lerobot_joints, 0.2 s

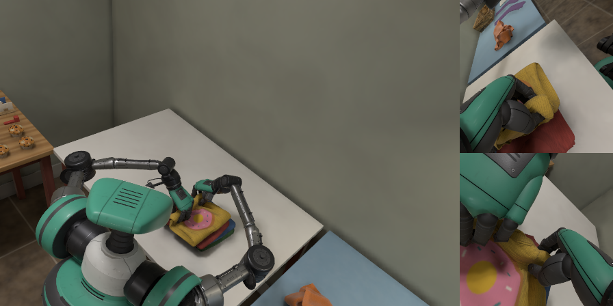R joints 101 26 -79 80 107 -65 -36, 568 42 87, 0 6 -100, 7 100 6, 7, tips 16 39 123, 19 61 126, 4 59 127, -13 52 122, -28 52 109. L joints 95 48 -70 115 104 -74 -28, 440 50 90, 1 6 -100, 6 100 6, 5, tips 16 -37 124, 22 -58 127, 2 -56 126, -12 -50 122, -28 -50 110. Torso joints 140. Base. Camera -355 -477 1197, 71 33 -61, 54 -82 18
{"right_j1.pos": 101.3, "right_j2.pos": 25.5, "right_j3.pos": -79.0, "right_j4.pos": 80.3, "right_j5.pos": 107.5, "right_j6.pos": -64.6, "right_j7.pos": -35.5, "right_grip.pos": 7, "right_thumb_x.pos": 16.4, "right_thumb_y.pos": 38.5, "right_thumb_z.pos": 123.2, "right_index_x.pos": 19.2, "right_index_y.pos": 60.8, "right_index_z.pos": 126.4, "right_middle_x.pos": 3.6, "right_middle_y.pos": 59.5, "right_middle_z.pos": 126.7, "right_ring_x.pos": -12.9, "right_ring_y.pos": 51.5, "right_ring_z.pos": 122.1, "right_little_x.pos": -27.6, "right_little_y.pos": 52.0, "right_little_z.pos": 109.1, "left_j1.pos": 95.2, "left_j2.pos": 48.0, "left_j3.pos": -70.5, "left_j4.pos": 114.7, "left_j5.pos": 104.1, "left_j6.pos": -73.9, "left_j7.pos": -28.4, "left_grip.pos": 5, "left_thumb_x.pos": 15.7, "left_thumb_y.pos": -36.8, "left_thumb_z.pos": 123.9, "left_index_x.pos": 21.6, "left_index_y.pos": -57.7, "left_index_z.pos": 126.7, "left_middle_x.pos": 2.2, "left_middle_y.pos": -55.6, "left_middle_z.pos": 125.7, "left_ring_x.pos": -12.3, "left_ring_y.pos": -50.1, "left_ring_z.pos": 122.4, "left_little_x.pos": -27.9, "left_little_y.pos": -50.0, "left_little_z.pos": 109.5, "t1.pos": 139.8, "forward.pos": 0.0, "left.pos": 0.0, "turn_left.pos": 0.0}

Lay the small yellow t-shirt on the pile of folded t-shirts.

{"right_j1.pos": 101.2, "right_j2.pos": 25.5, "right_j3.pos": -79.1, "right_j4.pos": 80.2, "right_j5.pos": 107.4, "right_j6.pos": -64.5, "right_j7.pos": -35.6, "right_grip.pos": 0, "right_thumb_x.pos": 20.6, "right_thumb_y.pos": 76.0, "right_thumb_z.pos": 102.3, "right_index_x.pos": 19.9, "right_index_y.pos": 33.6, "right_index_z.pos": 114.4, "right_middle_x.pos": 4.9, "right_middle_y.pos": 43.7, "right_middle_z.pos": 119.0, "right_ring_x.pos": -12.6, "right_ring_y.pos": 51.1, "right_ring_z.pos": 121.9, "right_little_x.pos": -27.5, "right_little_y.pos": 52.5, "right_little_z.pos": 109.2, "left_j1.pos": 95.2, "left_j2.pos": 48.0, "left_j3.pos": -70.6, "left_j4.pos": 114.7, "left_j5.pos": 104.0, "left_j6.pos": -73.9, "left_j7.pos": -28.3, "left_grip.pos": 0, "left_thumb_x.pos": 20.7, "left_thumb_y.pos": -77.6, "left_thumb_z.pos": 101.0, "left_index_x.pos": 18.6, "left_index_y.pos": -30.7, "left_index_z.pos": 113.7, "left_middle_x.pos": 4.4, "left_middle_y.pos": -41.9, "left_middle_z.pos": 119.7, "left_ring_x.pos": -11.1, "left_ring_y.pos": -43.5, "left_ring_z.pos": 119.2, "left_little_x.pos": -27.9, "left_little_y.pos": -49.0, "left_little_z.pos": 109.5, "t1.pos": 139.6, "forward.pos": 0.0, "left.pos": 0.2, "turn_left.pos": 0.0}
